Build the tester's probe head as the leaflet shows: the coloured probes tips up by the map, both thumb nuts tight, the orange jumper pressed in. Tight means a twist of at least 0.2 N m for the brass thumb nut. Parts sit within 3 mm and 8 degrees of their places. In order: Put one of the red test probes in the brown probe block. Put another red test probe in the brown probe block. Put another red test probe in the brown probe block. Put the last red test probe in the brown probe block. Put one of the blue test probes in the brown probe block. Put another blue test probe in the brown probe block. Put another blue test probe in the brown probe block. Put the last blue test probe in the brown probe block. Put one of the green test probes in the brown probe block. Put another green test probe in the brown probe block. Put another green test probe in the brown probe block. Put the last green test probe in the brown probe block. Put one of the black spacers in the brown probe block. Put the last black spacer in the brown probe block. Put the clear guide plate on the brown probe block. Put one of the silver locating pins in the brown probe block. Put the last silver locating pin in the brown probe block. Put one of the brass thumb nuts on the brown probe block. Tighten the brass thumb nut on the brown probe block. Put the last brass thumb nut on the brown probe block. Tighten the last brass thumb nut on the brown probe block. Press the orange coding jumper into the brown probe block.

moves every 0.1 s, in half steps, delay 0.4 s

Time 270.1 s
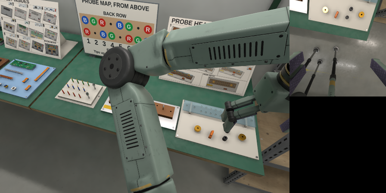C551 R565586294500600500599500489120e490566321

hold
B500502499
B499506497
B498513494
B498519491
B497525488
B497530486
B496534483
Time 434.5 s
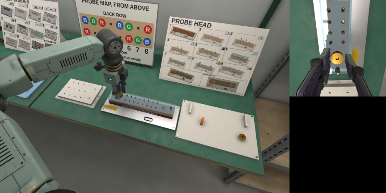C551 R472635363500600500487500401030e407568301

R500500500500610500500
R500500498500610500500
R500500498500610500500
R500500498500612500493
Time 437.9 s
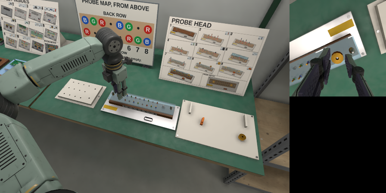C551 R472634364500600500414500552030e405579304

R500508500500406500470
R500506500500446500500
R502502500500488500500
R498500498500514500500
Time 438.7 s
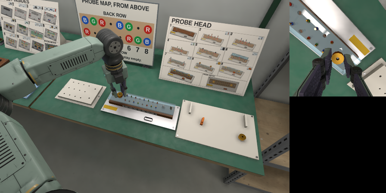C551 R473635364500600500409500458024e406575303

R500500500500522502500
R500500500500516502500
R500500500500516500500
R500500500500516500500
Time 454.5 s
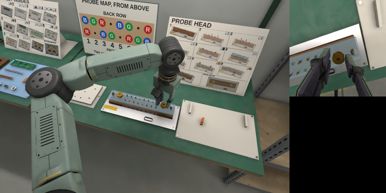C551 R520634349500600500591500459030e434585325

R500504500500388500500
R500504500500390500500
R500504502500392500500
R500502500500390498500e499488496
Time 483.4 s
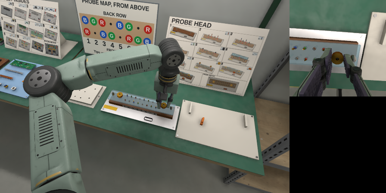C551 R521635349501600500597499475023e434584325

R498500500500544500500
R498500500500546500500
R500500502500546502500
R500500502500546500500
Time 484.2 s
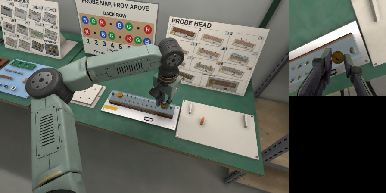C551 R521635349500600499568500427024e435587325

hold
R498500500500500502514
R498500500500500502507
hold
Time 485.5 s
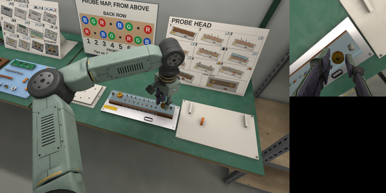C551 R520635349499600499555500417030e435587325

R515494495500452500500
R517500494500448500500
R519502494500448500500
R521502494500448500500
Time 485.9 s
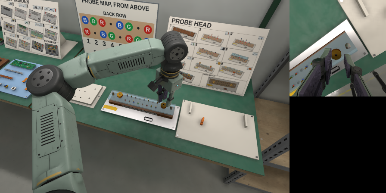C551 R522629348500600499566500425022e437583326

R521502494502448500500
R519502494502448500500
R519502494500448500500
R519502494500448498500
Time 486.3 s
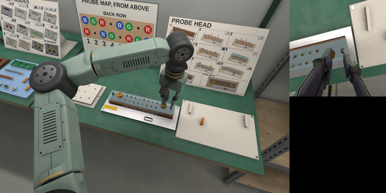C551 R526629347499600499590500456022e440581326

R521504494500448498500
R521504494500448500500
R519502494500448500500
R519502494500448500500
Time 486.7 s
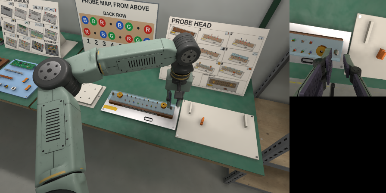C551 R531629346500600500600500495022e443578327

R519502494500448500500
R519502494500448500500
R521502494502448500500
R521502494502446500500
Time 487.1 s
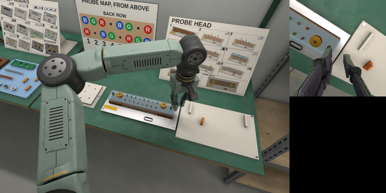C551 R535630344500600500594500534022e447576327

R519502494500448500500
R519502494500448500500
R521502494500448500500
R521502494500446500500
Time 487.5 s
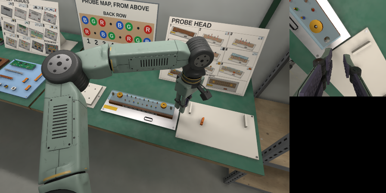C551 R540630343500600501573500568022e451573327

R521502492500446498500
R519502494500448498500
R519502494500450500500
R521502494500448500500
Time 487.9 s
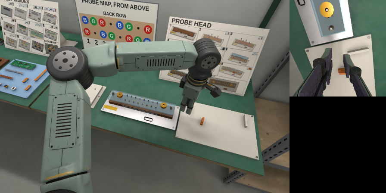C551 R544631341499600500541500591022e455570327

R521502494502448500500
R519502494502446500500e517508505
R519502494500448500500e516522509
R519504494500448500500e518514506
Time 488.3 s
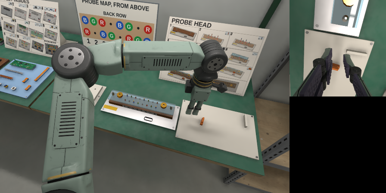C551 R548631340500600500503500600022e459568327

R521502492500448500500
R519502494500448500500
R521502494500446500500
R521502494500448498500
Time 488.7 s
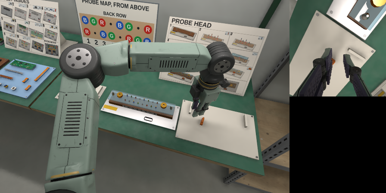C551 R553632339499600500464500593022e463569328

R519504494502448498500e513512503
R515506495500450500500e514522507
R513508495500456500500e513510503
R512512498500466500500e510500500
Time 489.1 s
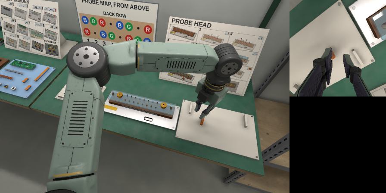C551 R557632337500600500430500572022e468567327

R509522496500480500500e509508502
R506530499
R502522500
hold
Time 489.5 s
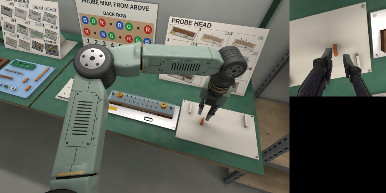C551 R560634336500600500411500545022e470570328

hold
hold
R500512500
R500524500
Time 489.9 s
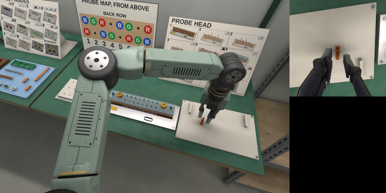C551 R561639336500600500410500543022e471572329

R500528500
R498524500500500500478
R498514500
R500506500
hold
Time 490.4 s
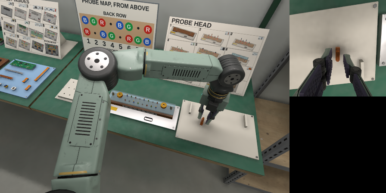C551 R561642336500600500410500543022e471574329

hold
hold
hold
hold
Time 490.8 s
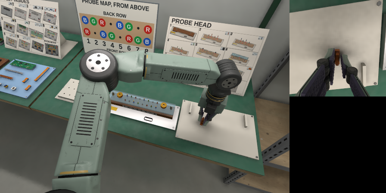C551 R561645336500600500410500543006e471575330

R500496500
R498478500
R494460501500502500500
R478456503500516500500
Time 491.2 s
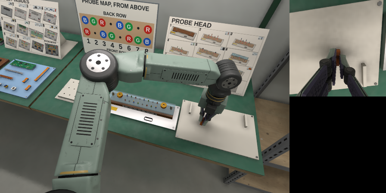C551 R561645336500600500410500543005e471575330

R460460502500530500500
R443464502500542500500
R431470502500550500500
R427474505498552500500
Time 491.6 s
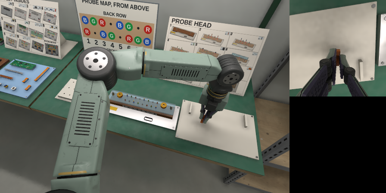C551 R559638336500600500412500547005e469572329

R427478505498552502500
R425484504500554502500
R427490503500552500500
R429494505498550502500
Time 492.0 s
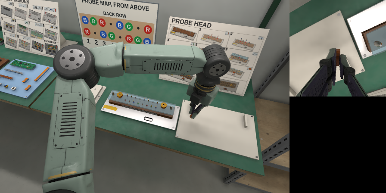C551 R545631337501600501433500574005e455570327

R429498505498552502500
R429500505500552500500
R429502503500552500500
R429502503500552502500
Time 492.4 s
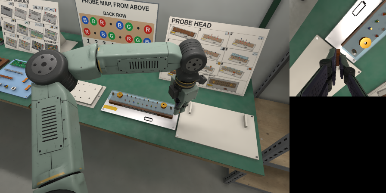C551 R529628338501600500468500595005e439572324

R429502505500550502500
R444508504498540502500
R460518502498530502500
R480536502500516502500
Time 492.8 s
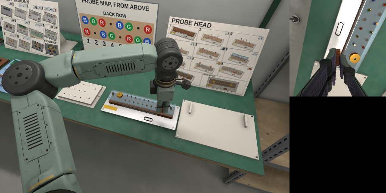C551 R513628338501600501507499600005e425577319

R494548501500506500500
R500546500
R500536500
R500522500
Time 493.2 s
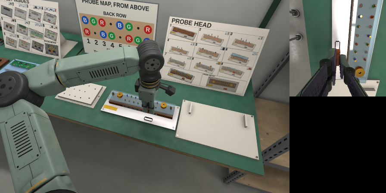C551 R504632339500600500529500596005e417581315

hold
hold
hold
R500502498
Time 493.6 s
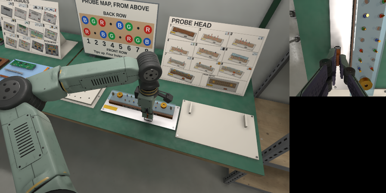C551 R504640339500600500530500595005e417585315

R502506498
R502510500
R500512500
R500512500
R500512500
R500510500
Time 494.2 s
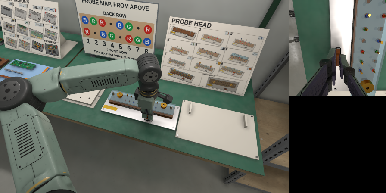C551 R504641339500600500530500595005e417586315

Re500514502
hold
R500502500e502494500
hold
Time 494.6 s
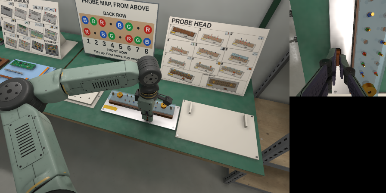C551 R504643339500600500530500595005e417587316

hold
hold
hold
hold
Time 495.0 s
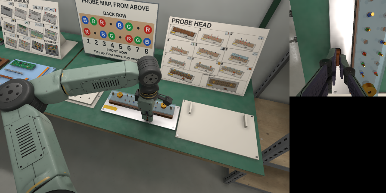C551 R504643339500600500530500595005e417587316

R502500500500500500514
R502500500500500500510
R500498500
R498496500
R500480500
R500460500500500500540
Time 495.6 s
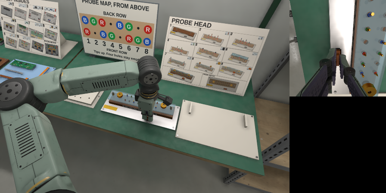C551 R504643339500600500530500595010e417587316

R497444496500504500540
R492436493500510500540
R490446490500524500540
R485460489500540500540
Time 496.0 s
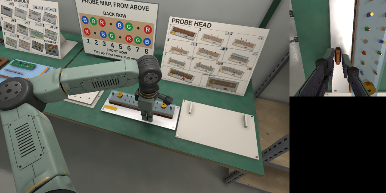C551 R504640339500600500530500595016e417584315

R483468485500548500540e487488486
R480470484500550502540e483470479
R480470482500550502540e484478481
R480470484498550500540e485490485
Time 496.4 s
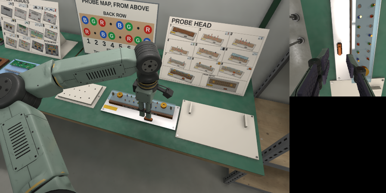C551 R503628337500600501543499590043e415580313

R480470484498550500540e483476477
R480468482500550500537e484472475
R480468482500550500500e486490482
R480470484498550500500e486488482
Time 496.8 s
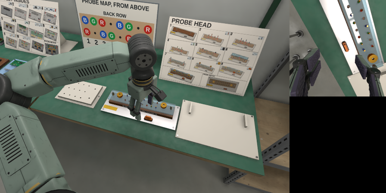C551 R498621333500600501573499568079e412576309

R480470484498548500500e485478477
R480470482500548502500e488488482
R480468482500550502500e487494484
R480470484500548500500e489482478
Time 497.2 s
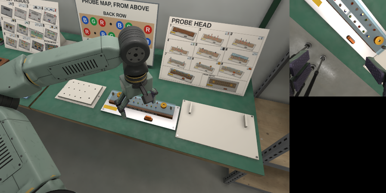C551 R494614330501600501593499536114e408572304

R482472483500546500500e488486480
R485476485498540500500e492500491
R488482490498530500500e494500493
R492488493500520500500e496492491
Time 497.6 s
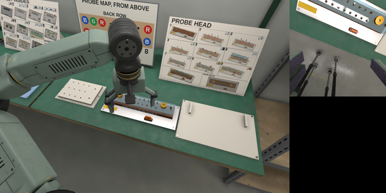C551 R489607326500600500600500499120e405569300

R495494497e499494494
Re502496498
hold
hold
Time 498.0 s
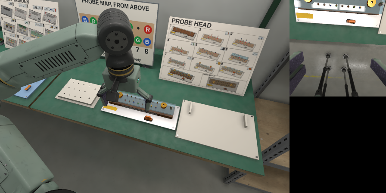C551 R486603323501600500596500473120e403568297

hold
hold
hold
hold
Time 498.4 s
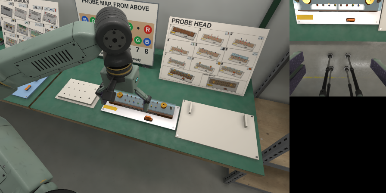C551 R486602323500600500596500471120e403568297

hold
hold
hold
hold
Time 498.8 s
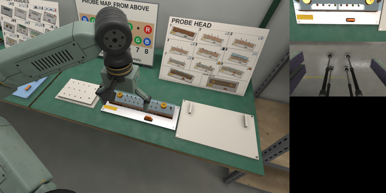C551 R486602323500600500596500471120e403568297

hold
hold
hold
hold
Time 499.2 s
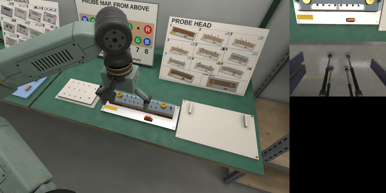C551 R486602323500600500596500471120e403568297

done
